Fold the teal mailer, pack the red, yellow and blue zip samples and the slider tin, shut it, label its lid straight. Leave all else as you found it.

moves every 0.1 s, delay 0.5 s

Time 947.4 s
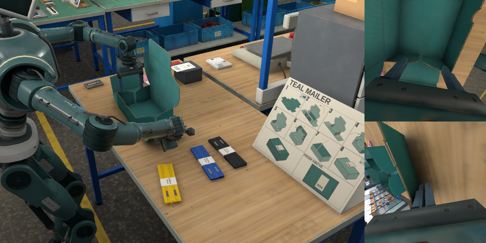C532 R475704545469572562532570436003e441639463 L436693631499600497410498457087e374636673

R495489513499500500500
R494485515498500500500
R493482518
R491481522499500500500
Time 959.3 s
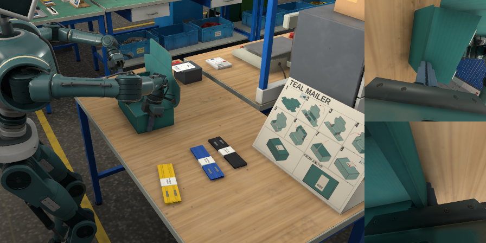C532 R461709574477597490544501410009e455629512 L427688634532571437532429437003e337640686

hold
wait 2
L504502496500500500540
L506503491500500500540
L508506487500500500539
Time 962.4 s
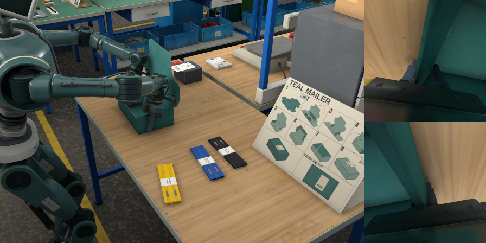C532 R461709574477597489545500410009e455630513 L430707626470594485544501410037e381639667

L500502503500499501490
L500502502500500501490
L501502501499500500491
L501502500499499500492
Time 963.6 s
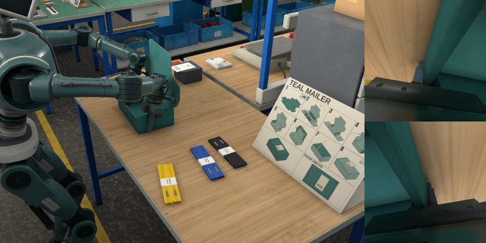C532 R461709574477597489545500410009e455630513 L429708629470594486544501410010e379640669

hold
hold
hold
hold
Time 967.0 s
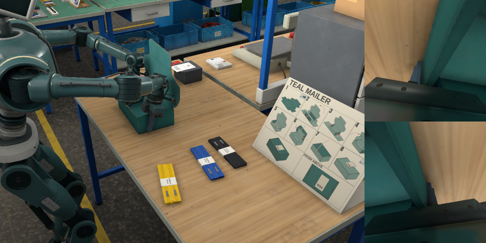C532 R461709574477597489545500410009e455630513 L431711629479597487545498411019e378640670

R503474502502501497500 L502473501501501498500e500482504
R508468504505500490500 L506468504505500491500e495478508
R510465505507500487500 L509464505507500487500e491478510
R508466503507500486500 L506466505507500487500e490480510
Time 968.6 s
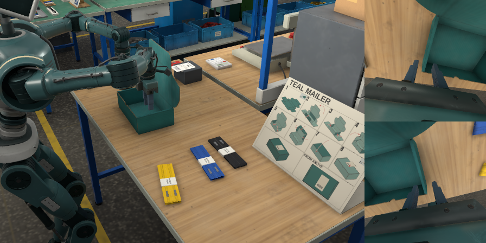C532 R463680572500600501544500410035e454610499 L431682631500600501545500411035e371624677

hold
R518502483500486500540 L476500506
R536503467500473500540 L453498512500501500500
R544503459500468501540 L443497514
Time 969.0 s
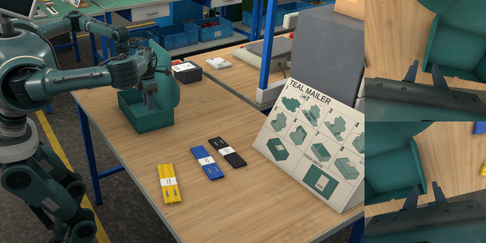C532 R463680572500600501544500410035e454610499 L431682631500600501545500411035e371624677

R545503459500467501540 L443498514500502500500
R546504459500467500535e495505478 L442499515
R545504459500466500500e496503484 L442498515
R545503459500466500500 L442498515500501501500
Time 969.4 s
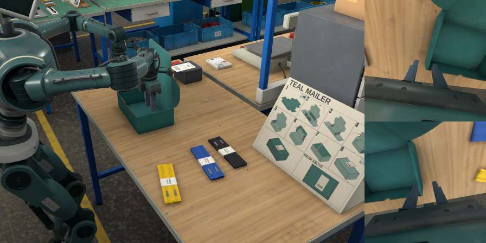C532 R471680565500600501561500420046e454612493 L421682634500600501544500410035e362624681

R545503459500466500500 L446498514
R544504460501467500500 L467499508500501501500
R546504460501467500500 L487499503
R546504460500467500500
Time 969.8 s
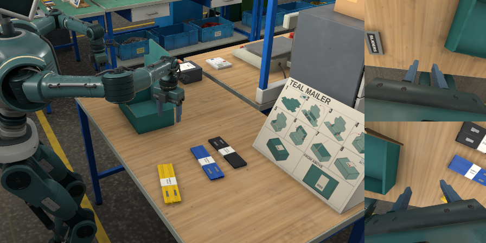C532 R490681548500600501591501458081e452615484 L397680640501600501543500410035e338624687

R543503463500468499500e505506516
R526501477500479499500 L500501500
R510500492
hold
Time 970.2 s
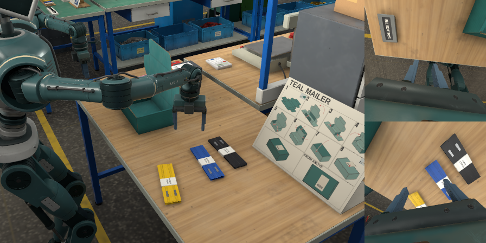C532 R509683530499600501600501505090e452619482 L382679644501600500542500409035e320624687

hold
L500500500
hold
hold
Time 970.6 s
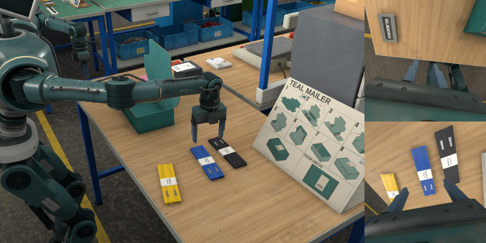C532 R520683519499600501594500535090e454621487 L382680644500600501542500409035e320624687

R501500501 L500499501
hold
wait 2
R499522500
R497543500
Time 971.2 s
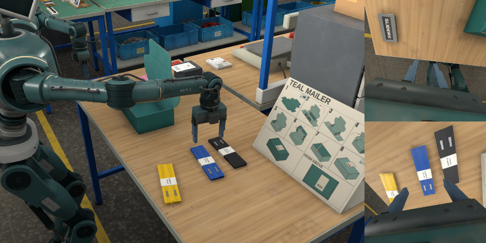C532 R521683520500600500594500534090e454620487 L382680644500600501542500409035e320624687

R497552499
R498546499
R499538500e500517509
R500527500e501511509
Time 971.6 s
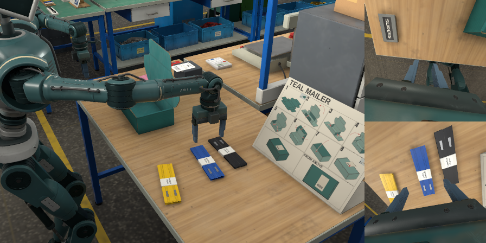C532 R521684520500600500594500534090e454622488 L382679644500600501542500409035e320624687

R500515500
hold
hold
hold
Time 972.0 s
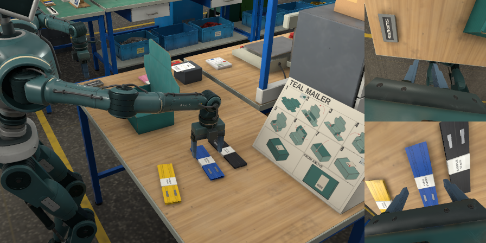C532 R520704519500600500594500534090e454632490 L382679644500600501542501409035e320624687

hold
hold
R500500500500500500460
R500500500500500500460
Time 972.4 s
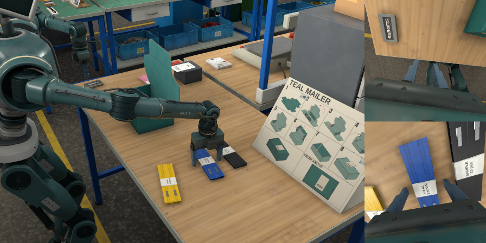C532 R520710520500600500594500534090e454633492 L382679644500600501542500409035e320624687

R500500500500500500460
R500500500500500500460
R500500500500500500460
R500500500500500500460
R500500500500500500460
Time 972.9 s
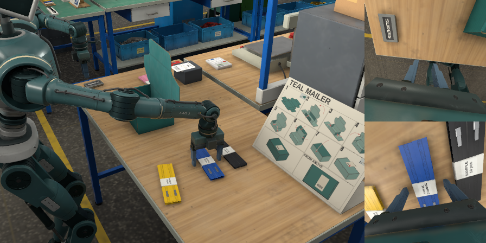C532 R520710520500600500594500534080e454633492 L382679644500600501542500409035e320624687

R500500500500500500490
R500500500500500500490
R500500500500500500490
hold
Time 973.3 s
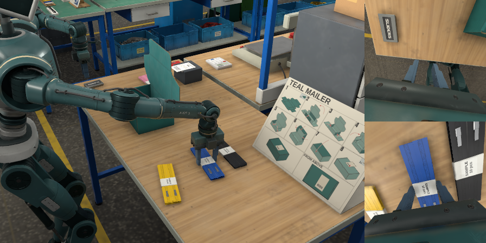C532 R520710520500600500594500534054e454633492 L382679644500600501542500409035e320624687

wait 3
R500493500
R500483500
R501467500
R500455500
R500447500
R497450502
R482467515500499501500e496480488
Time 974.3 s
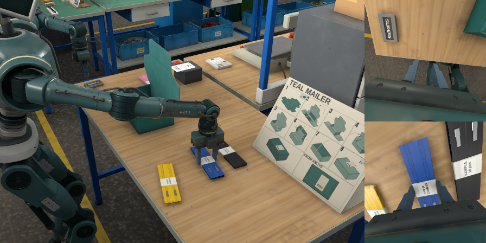C532 R520707520500600500594500535053e454631490 L382679644500600501542501409035e320624687

R464484528e494485483
R456494535500498500500e495488486
R454495536
R454495537500499501500
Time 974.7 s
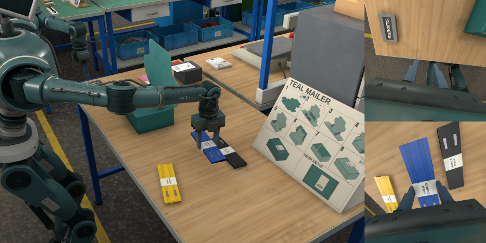C532 R519686520500600500594500534053e453622486 L382679644500600501542500409035e320624687

R455495536500499501500
R456495537500498501500
R457496538e503494511
R461499543500498500500e506494522
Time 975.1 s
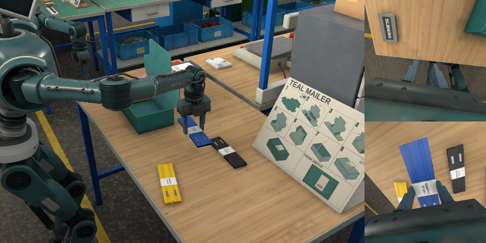C532 R503681533501600500593499537053e451616480 L382679644500600501542500409035e320624687

R467501546500498500500e507496529
R470502549e508499537 L500500500
R472503551501499500500e507501542
R474504551501498500500e504499543
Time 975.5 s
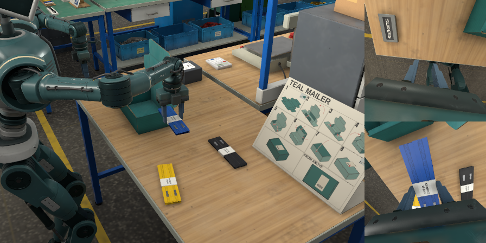C532 R484679549500600500592500538053e452614483 L382679644500600501542501409035e320624687

R473505552500498500500
R474503551500498500500
R473504550
R474503551501498500500
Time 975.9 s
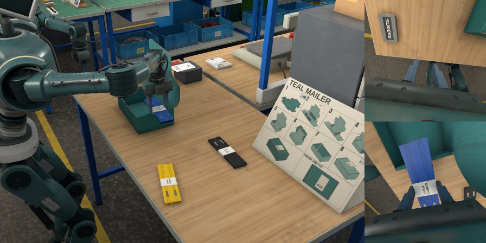C532 R471679570500600500592500540053e455613497 L382679644500600501542501409035e320623687

R475503548e489501548
R484502530e492500529
hold
hold
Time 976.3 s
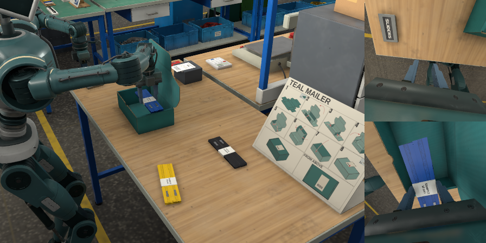C532 R459681592500600500590500543053e454615518 L382679644500600501542501409035e320624687

R501500499
R500503500
R500516500
R500531500
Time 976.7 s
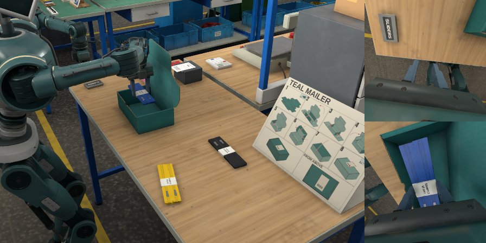C532 R452682605500600500590500544053e451616531 L382679644500600501542500409035e320624687

R500538500
R500537500
R500534500e498515505
R500532500
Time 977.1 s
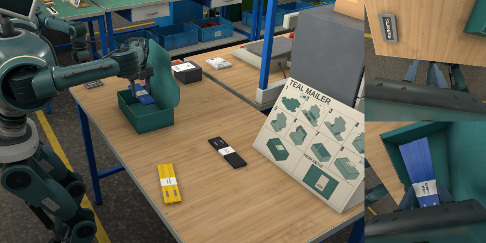C532 R452685605500600500590500544053e451617531 L382679644500600501542500409035e320624687

R500525500
R499520500
R500510500
hold
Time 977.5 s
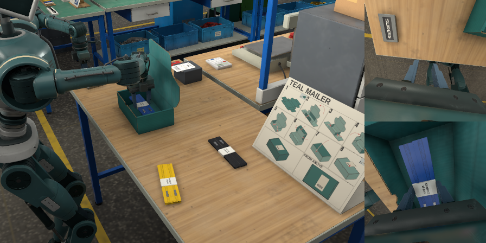C532 R452701605499600500590501544053e451626533 L382679644500600501542501409035e320623687

hold
R500500500
R500500500500500500522
hold
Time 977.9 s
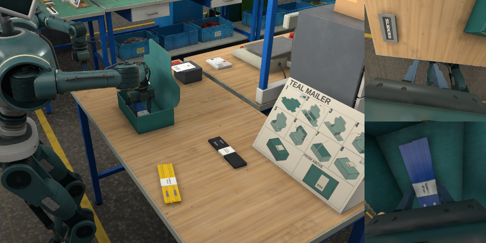C532 R452709605500600500590500544053e450630534 L382679644500600501542501409035e320623687

hold
hold
hold
hold
hold
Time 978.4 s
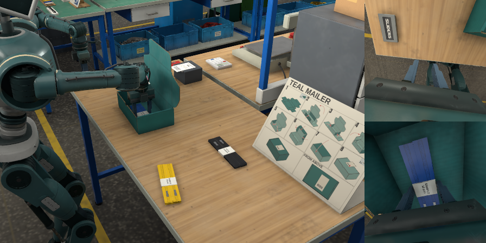C532 R452709605500600500590500544066e450630534 L382679644500600501542500409035e320623687

hold
R500499500
R500493500
R500484500
R501467500
R501453500e503473495 Le500500501
R500446500e502470495
R499449496499502500500e501471493
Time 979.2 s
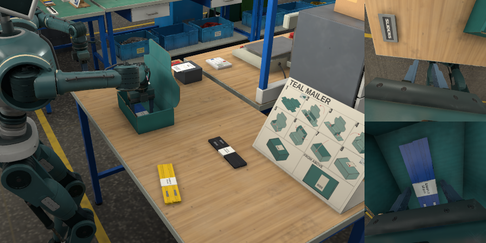C532 R452709605500600500590500544075e450630534 L382679644500600501542500409035e320623687

R497467477499513500500e505477477
R494485456500524500500
R493496444500530500500
R492497443500531500500
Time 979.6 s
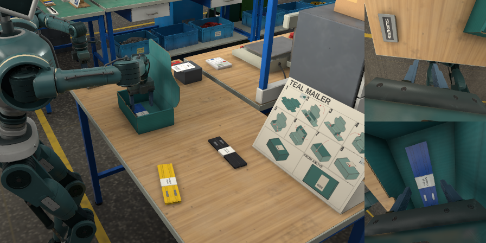C532 R452693605500600501590500544075e451620531 L382679644500600501542500409035e320623687

R492498444499531500500
R492498444499532500500e497492447
R492498444499532501500e493493446
R491497443500532501500
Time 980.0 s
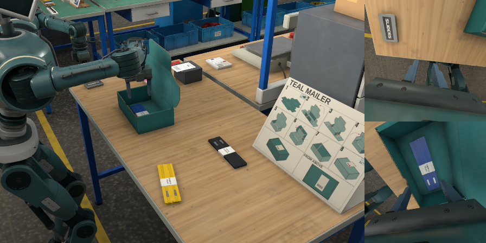C532 R451681593500600501598500522075e454612516 L382679644500600500542500409035e320624687

R491497444500531500500
R492497444499531500500
R492497444499531500500
R492497444499531500500
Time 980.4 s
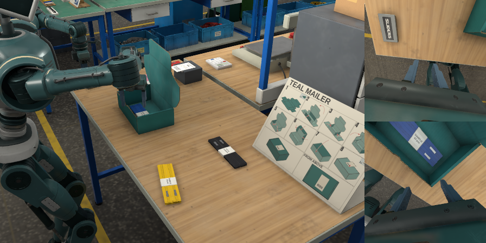C532 R447680569501600501597500476075e453609493 L382679644500600500542500409035e320623687

R492497443499532500500
R492498447499530501500
R495499467499519500500
R498500488
